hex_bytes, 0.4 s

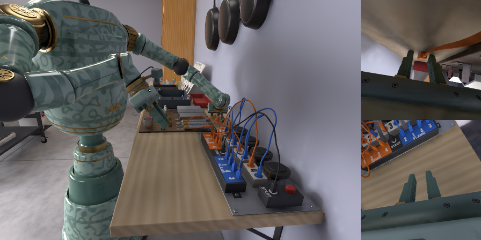R -43 222 578, 60 79 -9, -16 1 -99, 21. L 223 378 1157, 3 62 79, -100 1 3, 30. Base. Camera 1214, 1 34 94, 100 -3 0

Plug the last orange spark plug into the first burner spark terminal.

800800800800800800D0E7FD8088057F680B80DFFF800800800
